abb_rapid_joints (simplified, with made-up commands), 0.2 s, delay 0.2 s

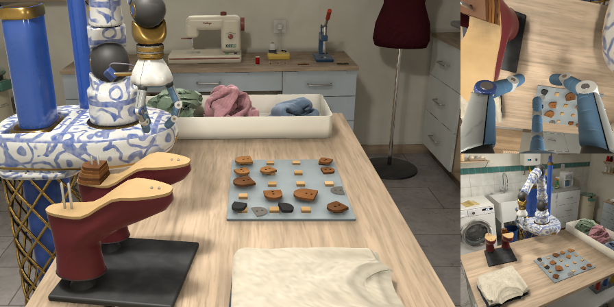R joints 71 3 11 124 -2 53 -126, 223 -293 267, -2 -1 -100, 37 93 -2, 47, tips 0 -32 146, 27 16 146, -27 15 146. Torso joints 591. Base. Camera 436 -1460 637, -3 93 -36, 100 3 -2
MoveAbsJ [70.7,3.3,11.2,124.0,-2.5,52.6,-126.4], v10, fine, tool0;
g_MoveTo 46.7;
Set_thumb [0.0,-31.9,146.1];
Set_index [27.2,15.6,145.9];
Set_middle [-26.7,15.2,146.2];
Set_torso [590.5];
Set_base [0.0,0.0,0.0];

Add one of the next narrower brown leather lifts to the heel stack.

MoveAbsJ [58.8,7.1,19.1,127.6,-4.0,46.3,-112.8], v400, fine, tool0;
g_MoveTo 47.8;
Set_thumb [0.0,-31.7,147.1];
Set_index [27.9,16.4,146.8];
Set_middle [-27.3,15.9,147.1];
Set_base [0.1,0.0,0.0];
